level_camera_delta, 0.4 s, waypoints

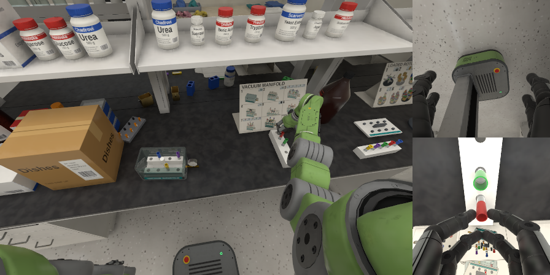R 435 681 594, -4 97 26, -99 0 -12, 14, tips 18 -14 147, 18 16 147, -18 8 147, -18 -6 147. L -441 991 -73, 29 96 -3, 12 0 99, 126, tips 18 74 147, 18 -74 147, -18 -74 147, -18 74 147. Base. Head -8 51. Camera 1685, 0 78 62, 100 0 0

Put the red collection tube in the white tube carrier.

R500489500499499499486t500514495i500481492m500484492r500517491 L499500499500500500500r500500500 B500500500
